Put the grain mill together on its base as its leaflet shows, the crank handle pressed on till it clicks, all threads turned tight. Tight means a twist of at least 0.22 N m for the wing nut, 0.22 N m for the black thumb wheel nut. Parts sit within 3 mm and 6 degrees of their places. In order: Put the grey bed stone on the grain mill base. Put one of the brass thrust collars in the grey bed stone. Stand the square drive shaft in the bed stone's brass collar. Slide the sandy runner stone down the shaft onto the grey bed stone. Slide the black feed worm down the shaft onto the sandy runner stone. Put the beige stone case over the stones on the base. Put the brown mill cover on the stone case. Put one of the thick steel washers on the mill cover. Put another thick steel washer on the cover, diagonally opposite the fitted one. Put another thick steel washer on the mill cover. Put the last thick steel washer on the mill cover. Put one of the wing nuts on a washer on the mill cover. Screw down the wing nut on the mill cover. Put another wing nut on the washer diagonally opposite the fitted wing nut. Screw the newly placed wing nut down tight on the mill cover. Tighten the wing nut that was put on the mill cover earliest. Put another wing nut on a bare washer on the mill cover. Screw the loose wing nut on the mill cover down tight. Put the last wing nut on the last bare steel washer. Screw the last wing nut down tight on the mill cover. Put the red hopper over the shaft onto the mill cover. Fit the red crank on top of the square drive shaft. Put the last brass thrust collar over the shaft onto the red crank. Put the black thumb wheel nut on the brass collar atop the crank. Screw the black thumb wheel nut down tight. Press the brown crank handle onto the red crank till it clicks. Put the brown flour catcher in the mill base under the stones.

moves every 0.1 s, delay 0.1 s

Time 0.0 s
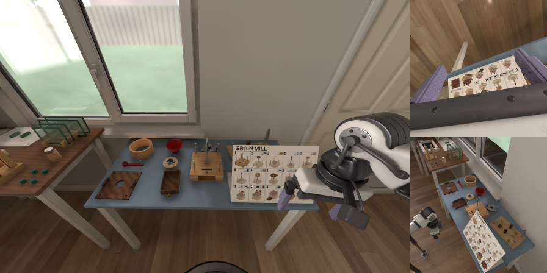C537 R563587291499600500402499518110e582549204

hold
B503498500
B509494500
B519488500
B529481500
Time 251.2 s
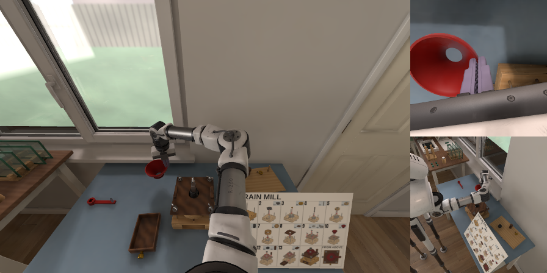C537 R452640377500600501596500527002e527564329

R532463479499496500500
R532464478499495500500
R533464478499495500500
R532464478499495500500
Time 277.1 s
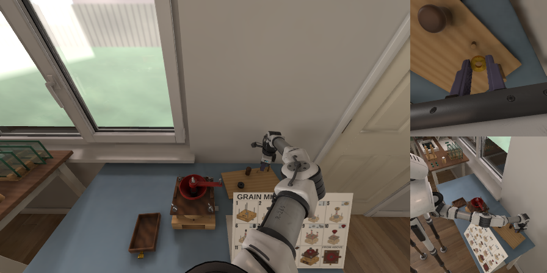C537 R587658392501600502542498591023e569572305

R471459484
R464467480
R459474477e505461481
R456479476e504469482
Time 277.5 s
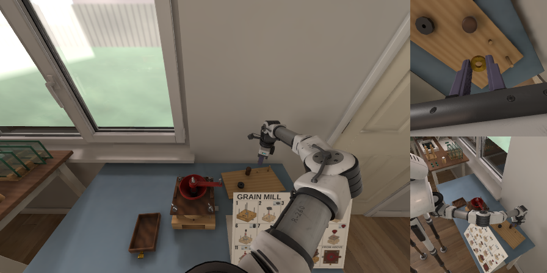C537 R574642384501600502542498591023e573555296

R454481475e507481482
R454482476e509492483
R455482476e509497485
R455482476e508499487
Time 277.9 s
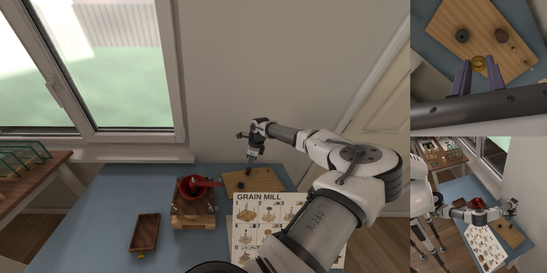C537 R555634374500600501542499591023e577549289

R455481476e507502490
R454481476e504500493
R455481475e503503496
R455481476e500499499
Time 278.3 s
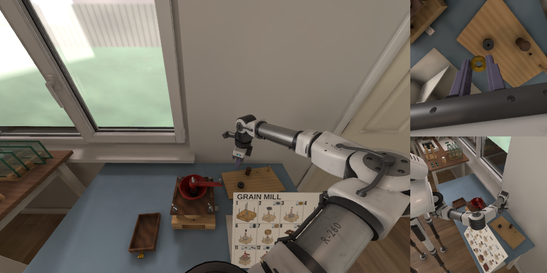C537 R536626363500600501542499591023e579548285

R455482476e500502502
R454481476e498502506
R455481476e494497508
R455481476e493499511
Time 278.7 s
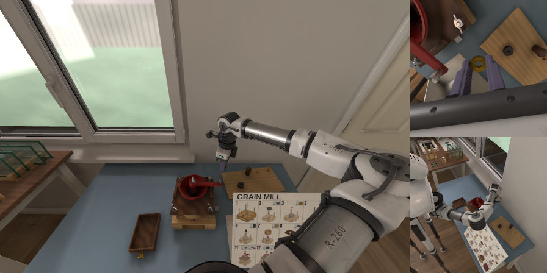C537 R517619353499600501542500591023e578548287

R455481476e492503514
R456482476e489498515
R456484476e486493516
R459487478e486503520
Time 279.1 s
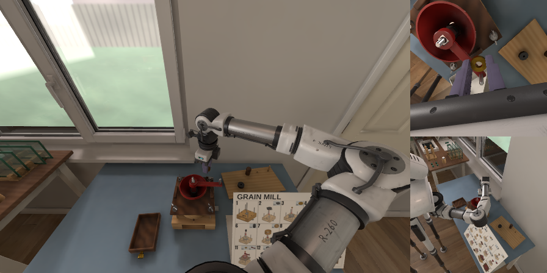C537 R498611342499600500542500591023e573547293

R472498485e492512517
R487509493
R496510498
hold
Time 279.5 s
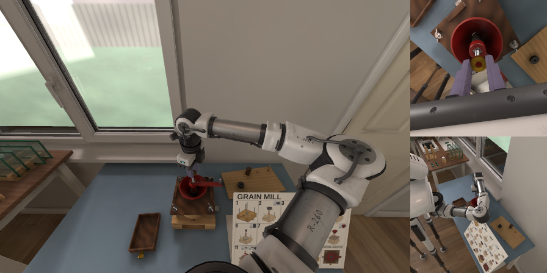C537 R488611337499600500542501591023e570550298

hold
hold
hold
R500502500500501500500
R500505499
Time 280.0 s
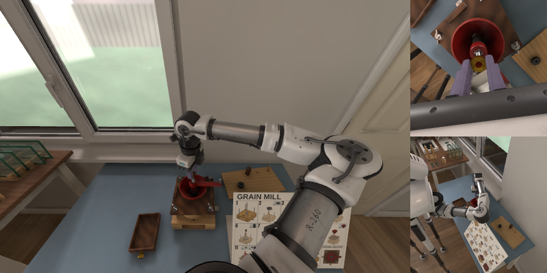C537 R488612337499600500542501591023e570550298

R500506499
R500506499
R500506500
R500506500
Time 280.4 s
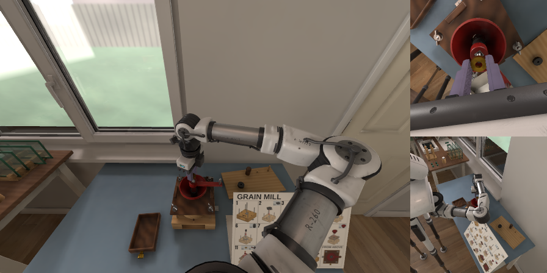C537 R488614336499600500543501590023e571551298

R500506500
R500506500
R500506500
R500506500
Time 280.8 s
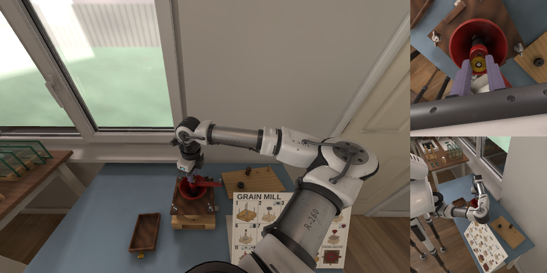C537 R488617336499600500543501590023e571552299

R500506500
R501506500
R501505500
R500505500
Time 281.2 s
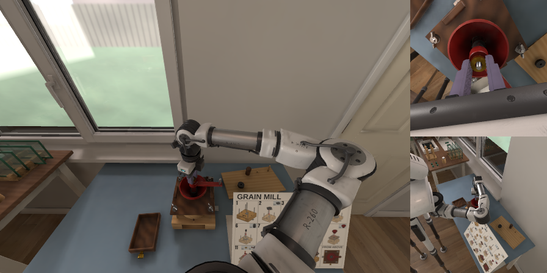C537 R488619336499600500543501590023e571553299

R500506500
R500506500
hold
hold
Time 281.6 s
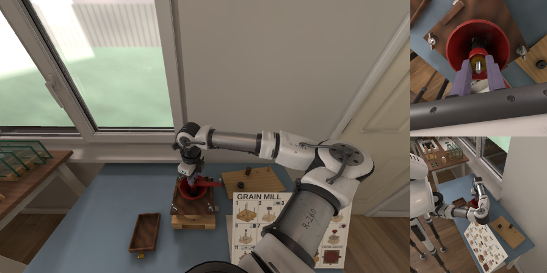C537 R488621336499600500543501590023e571554299

R500501500
hold
R500501500500500500511
R500501500
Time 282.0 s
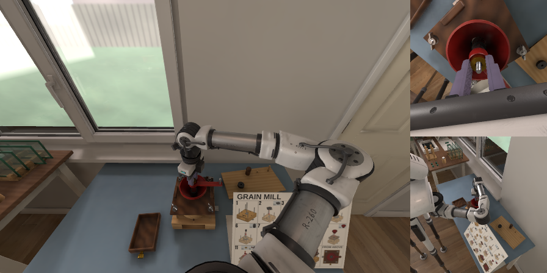C537 R488621336499600500543501590023e571554299

hold
hold
hold
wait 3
R500491500
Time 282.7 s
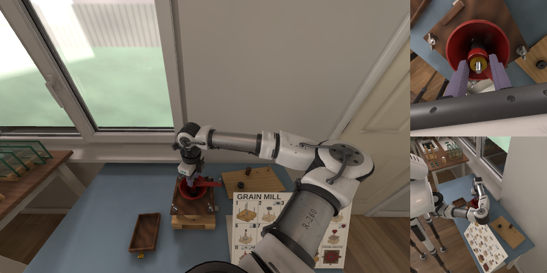C537 R488621336499600500543501590034e571554299

R500479500
R501464501500499500500
R504455502500498500518
R515458507500493500500
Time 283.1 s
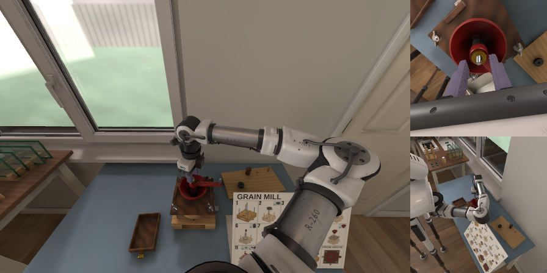C537 R488610337499600500542500591034e571549297

R526470512500488500500
R535490517500484500500
R538507519500482500500
R539517519500481499500
